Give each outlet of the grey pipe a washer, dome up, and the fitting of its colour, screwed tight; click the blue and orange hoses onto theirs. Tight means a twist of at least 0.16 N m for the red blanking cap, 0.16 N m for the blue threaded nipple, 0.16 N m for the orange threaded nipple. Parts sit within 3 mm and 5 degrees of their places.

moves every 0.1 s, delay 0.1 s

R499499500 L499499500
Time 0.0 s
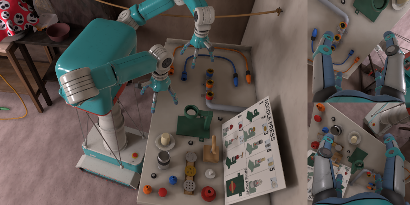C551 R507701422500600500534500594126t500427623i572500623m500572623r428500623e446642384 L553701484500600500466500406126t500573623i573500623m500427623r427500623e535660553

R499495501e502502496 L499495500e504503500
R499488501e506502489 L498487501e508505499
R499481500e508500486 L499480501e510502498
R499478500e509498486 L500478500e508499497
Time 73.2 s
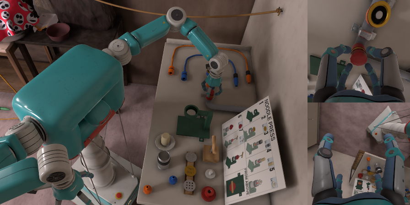C551 R444690319500600500551500586126t500427623i572500623m500572623r428500623e376656300 L580762483500600500549500587048t500531623i531500623m500469623r469500623e528680526

hold
hold
L500499500500501500500t500494500i496500500m500505500r505500500
L500499500500502500500
L499499500500502500500t500494500i496500500m500505500r505500500
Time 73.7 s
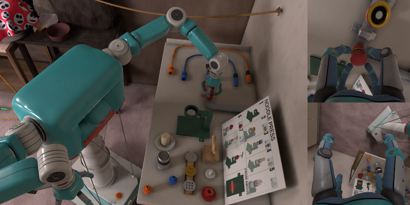C551 R444690319500600500551500586126t500427623i572500623m500572623r428500623e376656300 L580762483500600500550500586043t500528623i529500623m500471623r471500623e528680526

L499498500500503500500t500494500i496500500m500505500r505500500
L499498500500505500500t500494500i496500500m500505500r505500500
L500499500500507500500t500500499i496500500m500505500r505500500
L499499500500515500500i496500501m500500499r500500499
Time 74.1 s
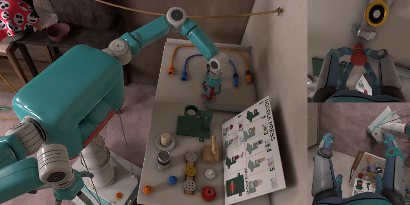C551 R444690319500600500551500586126t500427623i572500623m500572623r428500623e376656300 L580762483500600500555500583035t500524624i525500623m500475624r476500624e528680526

L499499500500526500500t500494498i497500499m500505498r505500498
L500499501500540499500t500487496i489500496m500512495r513500495
L500499500500551499500t500482493i482500491m500520491r521500490
L499499500500557500500t500487495i486500494m500517493r517500493
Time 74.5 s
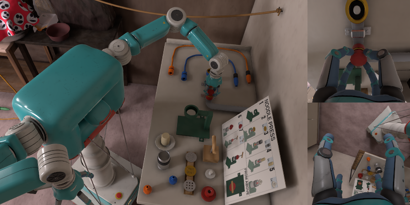C551 R444690319500600500551500586126t500427623i572500623m500572623r428500623e376656300 L580763483500600500587500549033t500522623i524500623m500476623r477500623e528681526

L499499500500558500500i486500494
L499498500500558499500r516500494
L499498500500559499500e500500500
L499498501500559500500
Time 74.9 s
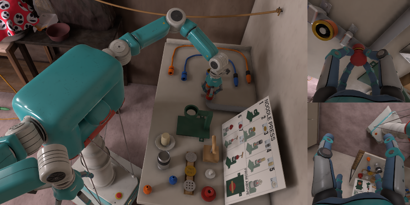C551 R444690319500600500551500586126t500427623i572500623m500572623r428500623e376656300 L580763483500600500594500466033t500522624i523500623m500476623r477500623e528682527

L499498501500558500500
L499499501500557499500
L499499501500559499500m500516494
L499498501500559499500r516500493e500499500
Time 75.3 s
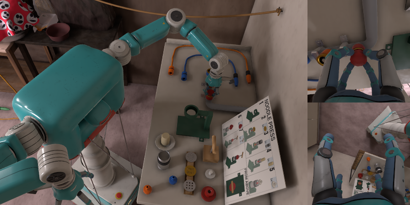C551 R444690319500600500551500586126t500427623i572500623m500572623r428500623e376656300 L580763483500600500534500406033t500522624i523500623m500477623r477500623e528683527

L500498501500558499500t500486494i485500493m500517493
L500498501500558499500t500485493i483500492m500519492r519500491
L500498501501558499500t500483493i481500491m500521491r521500490
L500498501501558499500t500483492i480500490m500522490r522500489
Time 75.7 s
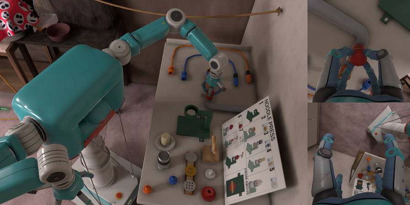C551 R444690319500600500551500586126t500427623i572500623m500572623r428500623e376656300 L580763483500600500451500413032t500522624i523500623m500477623r477500623e528683527

L500498500500558499500
L500498501500559500500e500500500
L500498500500559499500
L500499500500559499500
